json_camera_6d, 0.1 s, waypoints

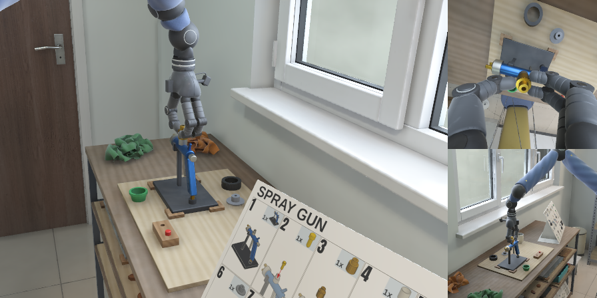R -112 -40 1260, -4 94 34, 57 30 -76, 20, tips 0 -22 159, 15 21 160, -15 20 161. Camera 603, 3 -94 -35
{"arm": {"position": [-0.112, -0.040, 1.260], "rotation": [0.819, -0.167, 0.549, 0.573, 0.304, -0.761], "gripper": 0.020, "thumb": [0.000, -0.022, 0.159], "index": [0.015, 0.021, 0.160], "middle": [-0.015, 0.020, 0.161]}}

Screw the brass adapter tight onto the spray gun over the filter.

{"arm": {"position": [-0.111, -0.040, 1.260], "rotation": [0.818, -0.167, 0.551, 0.574, 0.306, -0.760], "gripper": 0.017, "thumb": [0.000, -0.024, 0.159], "index": [0.015, 0.016, 0.160], "middle": [-0.015, 0.018, 0.161]}}
